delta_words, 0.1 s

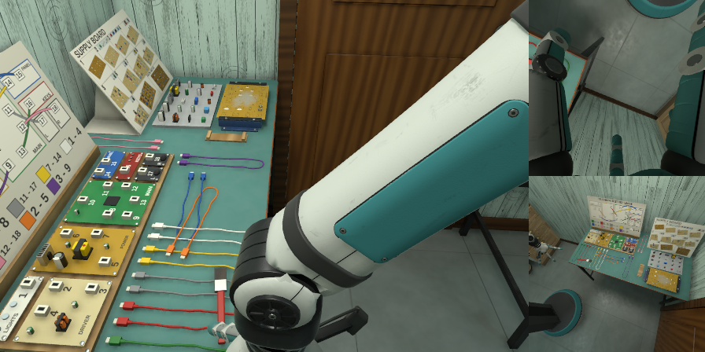R 16 509 200, 0 100 0, -51 0 -86, 158, tips 0 -90 147, 112 -37 130, 53 73 147, -53 73 147, -112 -37 130. Base. Camera 1461, 1 62 78, 100 -1 0

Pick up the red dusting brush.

R left 1 down 1 away 2 tipaway 0t500500500i501500500l499500500
